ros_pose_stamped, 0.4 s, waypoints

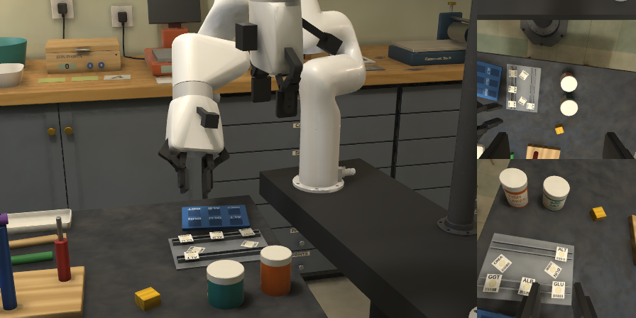R 452 -58 123, 16 56 -81, 98 -2 18, 34. L 374 114 302, 0 0 -100, 0 100 0, 89. Camera 747 982 536, -32 -89 -33, -94 34 0
right_pose: {position: {x: 0.4518, y: -0.0584, z: 0.1233}, orientation: {x: -0.660, y: -0.686, z: -0.270, w: 0.146}}
right_gripper: {position: 0.0338}
left_pose: {position: {x: 0.3744, y: 0.1144, z: 0.3021}, orientation: {x: 0.000, y: 1.000, z: 0.000, w: 0.000}}
left_gripper: {position: 0.0890}

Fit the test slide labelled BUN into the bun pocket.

right_pose: {position: {x: 0.4642, y: -0.0207, z: 0.0559}, orientation: {x: -0.785, y: -0.499, z: -0.327, w: 0.167}}
left_pose: {position: {x: 0.3744, y: 0.1146, z: 0.3021}, orientation: {x: 0.000, y: 1.000, z: 0.000, w: 0.000}}
